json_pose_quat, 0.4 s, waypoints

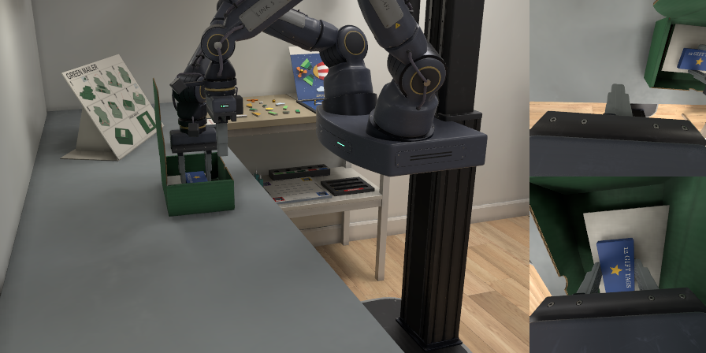R 546 0 51, 0 0 -100, 100 -7 0, 51. L 520 210 178, 0 0 -100, -7 -100 0, 0. Base. Camera 776 1383 530, -27 -91 -33, -96 29 -2
{"right": {"position": [0.546, 0.000, 0.051], "rotation": [0.000, -0.730, -0.684, -0.001], "gripper": 0.051}, "left": {"position": [0.520, 0.210, 0.178], "rotation": [0.000, 0.999, -0.036, -0.001], "gripper": 0.000}, "base": [0.000, 0.000, 0.000]}

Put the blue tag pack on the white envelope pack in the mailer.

{"right": {"position": [0.545, -0.001, 0.048], "rotation": [0.000, -0.733, -0.680, -0.003], "gripper": 0.070}, "left": {"position": [0.520, 0.209, 0.178], "gripper": 0.002}}
